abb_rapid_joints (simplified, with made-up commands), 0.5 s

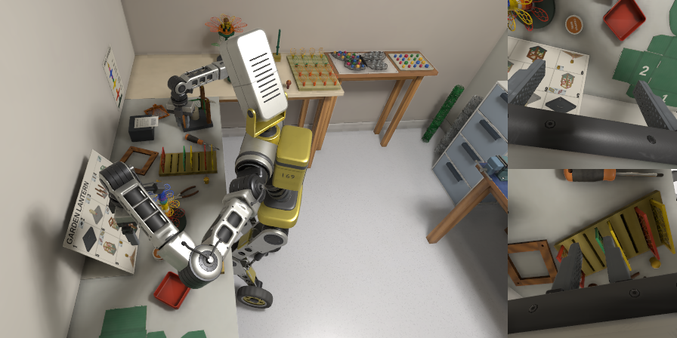R joints 92 49 -87 104 92 -94 -38, 440 -209 979, 0 0 -100, -100 -6 0, 28. L joints 144 78 -113 107 -71 115 -130, 335 396 1139, 0 0 -100, -33 94 0, 110. Torso joints 407. Base. Camera -47 785 1925, 9 -65 -76, -98 -20 5
T_ROB_R: MoveAbsJ [91.8,49.1,-87.3,104.5,92.1,-93.6,-38.1], v10, fine, tool0;
T_ROB_R: g_MoveTo 27.6;
T_ROB_L: MoveAbsJ [143.7,78.4,-113.1,106.6,-70.9,115.0,-130.2], v10, fine, tool0;
T_ROB_L: g_MoveTo 110.0;
Set_torso [407.5];
Set_base [0.0,0.0,0.0];

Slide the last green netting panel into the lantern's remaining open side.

T_ROB_R: MoveAbsJ [87.2,38.8,-92.2,105.8,86.8,-86.8,-41.2], v200, fine, tool0;
T_ROB_L: MoveAbsJ [143.9,78.1,-112.9,106.2,-70.6,115.3,-130.2], v10, fine, tool0;
Set_torso [404.2];
Set_base [-0.1,0.0,0.0];
